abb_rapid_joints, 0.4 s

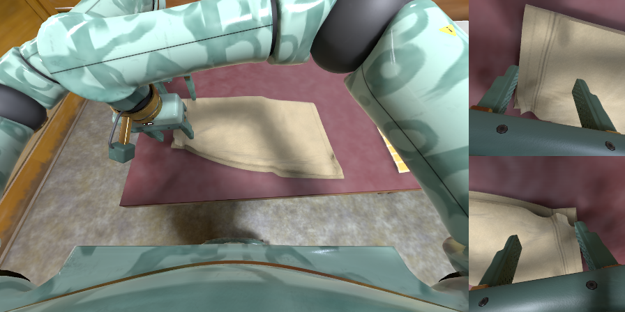R joints 116 -15 -93 87 124 -110 134, 418 144 99, 22 -6 -97, -5 100 -7, 65. L joints 91 32 -64 96 131 -136 -67, 555 155 95, 1 -5 -100, 5 -100 5, 65. Torso joints 195. Base. Head 0 62. Camera 197 1 408, 47 0 -88, 0 -100 0
T_ROB_R: MoveAbsJ [115.8,-15.2,-93.2,87.4,124.4,-110.1,134.4], vmax, fine, tool0;
T_ROB_R: g_MoveTo 65.2;
T_ROB_L: MoveAbsJ [90.7,32.0,-63.8,95.6,130.6,-135.5,-67.4], vmax, fine, tool0;
T_ROB_L: g_MoveTo 65.4;
Set_torso [195.1];
Set_base [0.0,0.0,0.0];
Set_head [0.0,62.1];

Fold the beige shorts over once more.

T_ROB_R: MoveAbsJ [115.8,-15.1,-93.2,87.6,124.4,-110.1,134.5], vmax, fine, tool0;
T_ROB_L: MoveAbsJ [90.8,31.9,-63.8,95.7,130.7,-135.5,-67.2], vmax, fine, tool0;
Set_base [27.5,14.0,-0.4];
